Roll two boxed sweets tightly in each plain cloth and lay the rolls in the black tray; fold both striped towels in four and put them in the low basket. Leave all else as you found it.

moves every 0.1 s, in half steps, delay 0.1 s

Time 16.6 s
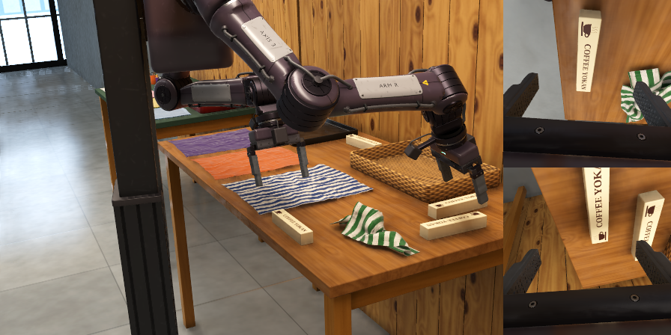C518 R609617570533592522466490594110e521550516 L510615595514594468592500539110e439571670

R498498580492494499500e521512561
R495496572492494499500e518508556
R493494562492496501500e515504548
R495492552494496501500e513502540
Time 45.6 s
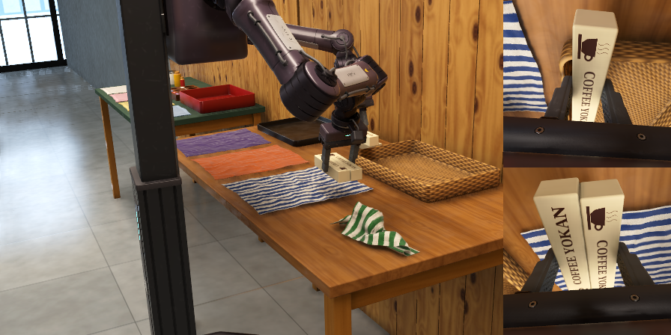C518 R547620631490594533404500471063e523551541 L574620707513594469593499536032e494536743

B503506504
B503507505
B503508505
B503509505
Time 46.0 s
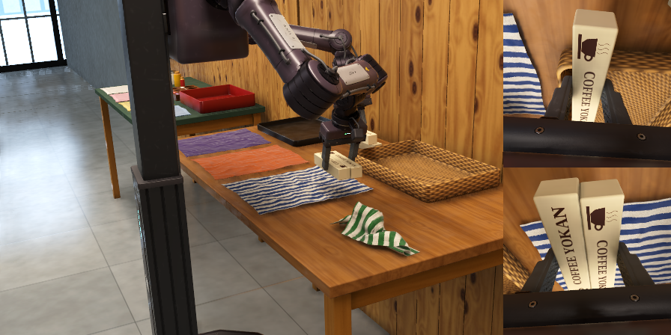C518 R548620635490594532405500469063e525551545 L573620712513594469593499537032e493536746

B504509506
B504509507
B504509507
B504509506
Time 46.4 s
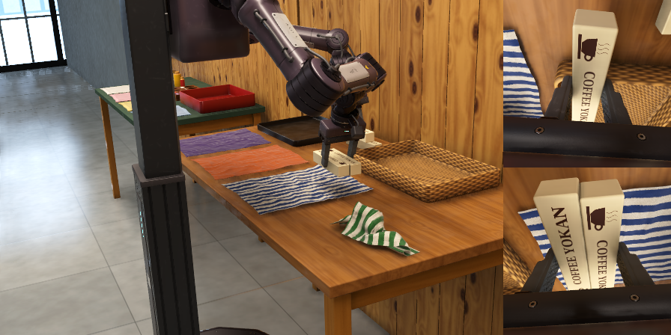C518 R548620642489594532405500467063e526551550 L572620718514594469592499539032e491536751

B503509505
B503508505
B503507505
B503506504
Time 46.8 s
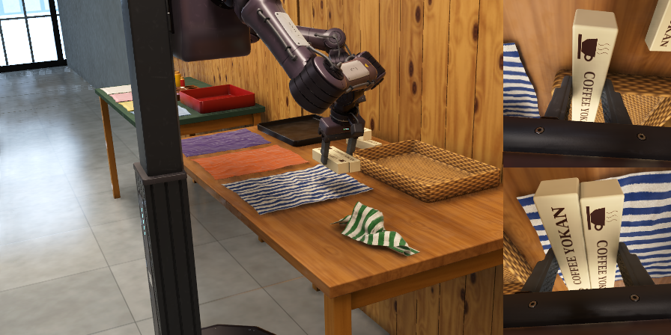C518 R548620647489594532406500466063e528551556 L571620724514594469591499540032e490536756

B502505503
B501504503
B501503502
hold
